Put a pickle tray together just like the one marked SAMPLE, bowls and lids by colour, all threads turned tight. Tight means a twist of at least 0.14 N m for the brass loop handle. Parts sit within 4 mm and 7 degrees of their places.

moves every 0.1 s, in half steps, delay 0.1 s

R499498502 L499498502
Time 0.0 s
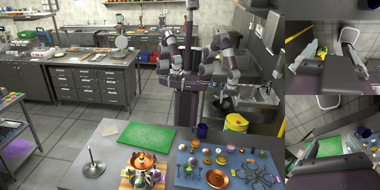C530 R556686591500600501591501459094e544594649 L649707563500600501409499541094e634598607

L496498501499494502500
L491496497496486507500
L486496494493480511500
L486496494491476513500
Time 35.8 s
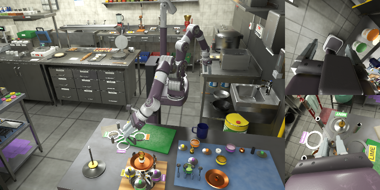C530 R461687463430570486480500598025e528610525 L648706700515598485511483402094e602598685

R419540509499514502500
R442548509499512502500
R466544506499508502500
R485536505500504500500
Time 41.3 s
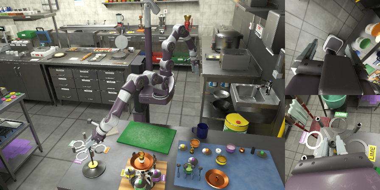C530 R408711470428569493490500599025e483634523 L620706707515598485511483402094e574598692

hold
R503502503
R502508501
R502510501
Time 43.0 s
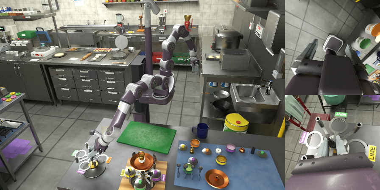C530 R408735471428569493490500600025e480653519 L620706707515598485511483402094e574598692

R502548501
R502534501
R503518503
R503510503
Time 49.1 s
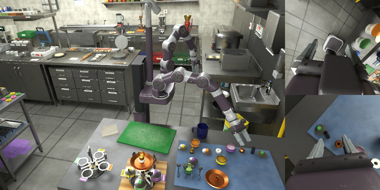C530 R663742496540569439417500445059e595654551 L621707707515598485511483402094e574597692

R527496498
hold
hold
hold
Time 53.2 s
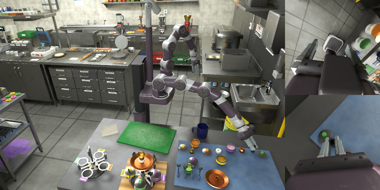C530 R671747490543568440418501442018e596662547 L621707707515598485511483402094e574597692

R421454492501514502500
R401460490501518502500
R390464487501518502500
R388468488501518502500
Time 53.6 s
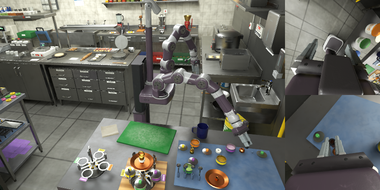C530 R654737488537568437413501450018e589645547 L621707708515598485511483402094e574597692

R385472486501520502500e460440493 Le502502499
R385476486501520502500e460446493
R387476486501518502500e457452494
R385478486499520502500e455458495
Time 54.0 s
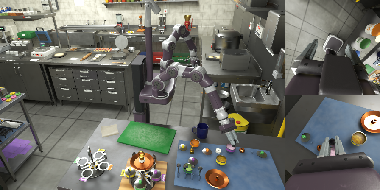C530 R631731486529568433408501461018e579633546 L621707707515598485511483402094e574598692

R385480486498524501500e457464494
R385480486500526500500e457468494
R385480486501526502500e457470494
R383482487501528502500e458472494
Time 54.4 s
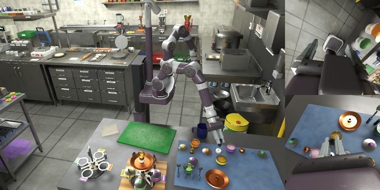C530 R607727484518568429403502477018e569626545 L621707707515598485511483402094e574598692

R383484487499528502500e460474491
R384484489499530502500e460476493
R384484489500532500500e460476491 Le500502500
R382484489500534500500
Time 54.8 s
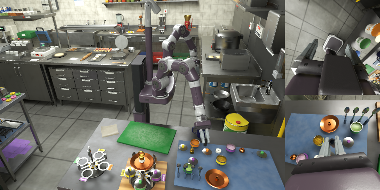C530 R583724481503568427400501497018e559620544 L621707707515598485511483402094e574598692

R381482487499534502500
R380484490499536502500
R381484492501536502500
R383484491501536502500
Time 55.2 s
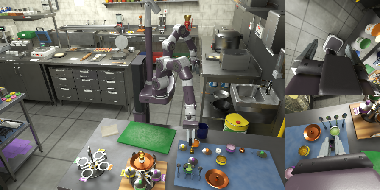C530 R558720479486568428402501521018e550616542 L621706707515598485511483402094e574598692

R383484491501538502500
R383486491498538501500
R383484491499538502500
R383484493501538502500
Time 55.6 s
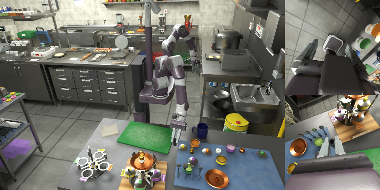C530 R533717478468568435411501546018e541614540 L621706707515598485511483402094e574598692

R383486493501538502500
R383486493499536502500
R384484495499536502500
R384484495500536500500
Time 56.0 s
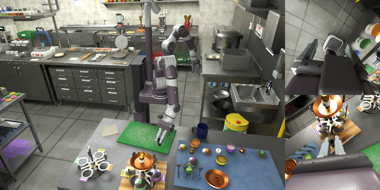C530 R509715476451568445426501567018e531612537 L621706707515598485511483402094e574598692

R384484495500536500500
R386484494501534502500
R388484494501532502500
R388484494499530502500
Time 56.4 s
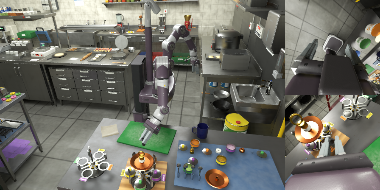C530 R484712475440569460445501583018e520612534 L620706707515598485511483402094e574598692

R388482494499528502500
R388482496499528502500
R388482496501526502500
R390482495501524502500
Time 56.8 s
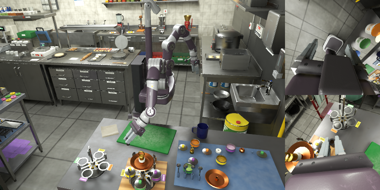C530 R461709474432568473463500593018e509614530 L620706707515598485511483402094e574598692

R389482493498524501500
R389480493498522501500
R392480495499520502500
R403482496499518502500
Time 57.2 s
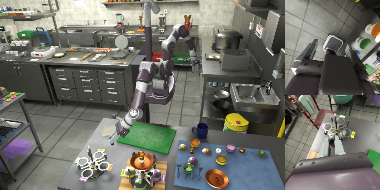C530 R437705473429569485479501598018e498619528 L620706707515598485511483402094e574598692

R417484495501514502500
R436486496501510502500
R456488499499508502500
R477492501
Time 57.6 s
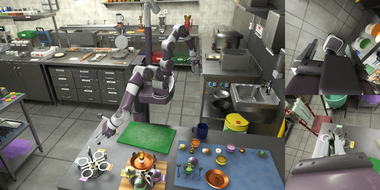C530 R421703472428568492489500599018e491624526 L620706707515598485511483402094e574598692

hold
R501498502500500500500
hold
hold
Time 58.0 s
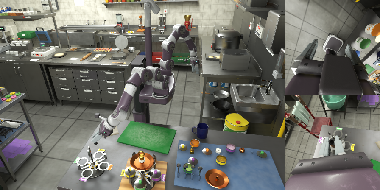C530 R419702472427568492490500600018e490624526 L620706707515598485511483402094e574598692

hold
hold
R503498503
R505498503
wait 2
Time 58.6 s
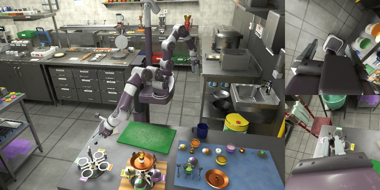C530 R419703472427568492490500600018e491624526 L620706707515598485511483402094e574598692

hold
R490498501 Le493508496
R477498499
R463500496
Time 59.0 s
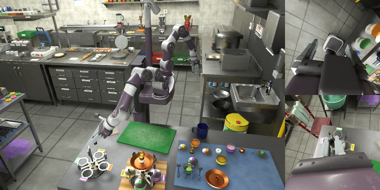C530 R417703472427568493490500600018e489626526 L620707707515598485511483402094e573599691

R459502496
R466506498
R477506499
R485504500
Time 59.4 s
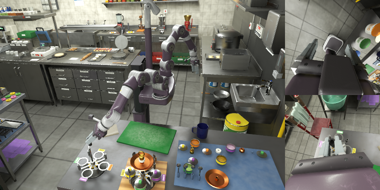C530 R409704471427568493490500600018e485630525 L620706707515598485511483402094e573599691

R492504500
R498506501
R500510500
R502514501
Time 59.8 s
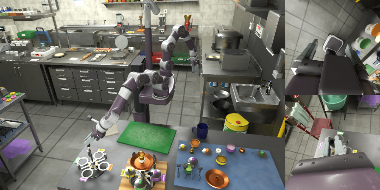C530 R408706470427568493490500600018e484632525 L620706707515598485511483402094e573599691

R502514501
R502514501
R502514501
R502516501
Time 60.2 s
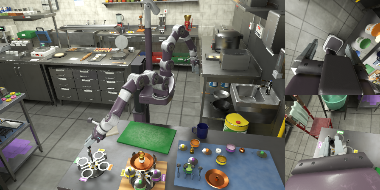C530 R408710470427568493490500600018e484635524 L620706707515598485511483402094e573599691

R502518501
R501526502
R501534502
R502548501
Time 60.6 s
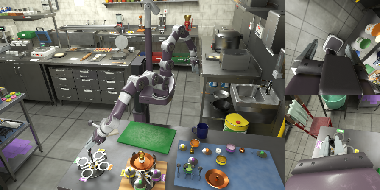C530 R408716470427568493490500600018e483638523 L620706707515598485511483402094e573599691

R502560501
R502566501
R501562502
R502550501
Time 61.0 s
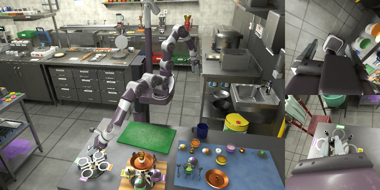C530 R408730470427568493490500600018e481648520 L620706707515598485511483402094e573599691

R502538501
R502526501
R502516501
R501508502
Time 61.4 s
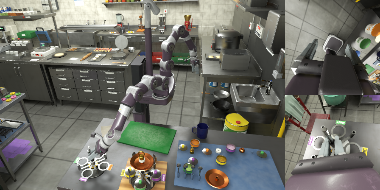C530 R408737470427568493490500600018e481654520 L620706707515598485511483402094e573599691

R501504502
R502502501
R502500501500500500511
hold
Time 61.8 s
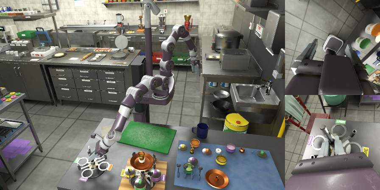C530 R408738470427568493490500600029e481655519 L620706707515598485511483402094e573599691

hold
hold
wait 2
R511490503
R522482504
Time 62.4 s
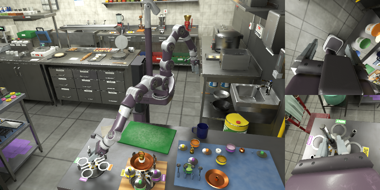C530 R409737470427568493490500600029e481654519 L620706707515598485511483402094e573599691

R533472511
R544472520500498500540
R562476534500494500540
R579482547500492500539
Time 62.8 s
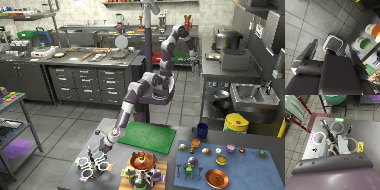C530 R418732474427568490487501599066e486643521 L620706707515598485511484402094e573599691

R593486552502492499500
R600490547501492498500
R604492542501492498500
R606492539502494499500
